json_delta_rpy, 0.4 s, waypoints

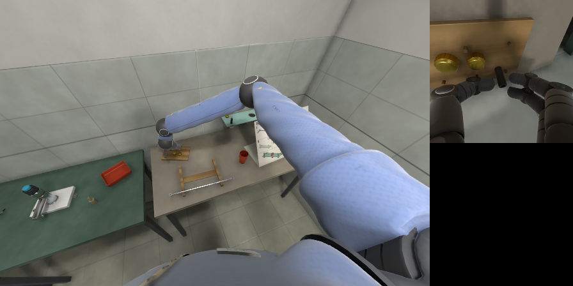R 834 207 36, 60 13 -79, 16 95 28, 24, tips 0 -24 158, 15 22 160, -15 23 160. Base. Camera 137 -13 789, 67 -9 -74, -14 -99 0

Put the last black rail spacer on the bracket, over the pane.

{"arm": {"position": {"x": 0.6, "y": -0.7, "z": -0.3}, "rotation": {"roll": -0.3, "pitch": -0.1, "yaw": -0.8}, "grip": 0.10, "thumb": {"thumb_x": 0.0, "thumb_y": 3.5, "thumb_z": 0.0}, "index": {"index_x": 0.0, "index_y": -4.0, "index_z": 0.0}, "middle": {"middle_x": 0.0, "middle_y": -4.5, "middle_z": 0.0}}, "base": {"forward": 0.2, "left": -0.2, "turn_left": 0.0}}
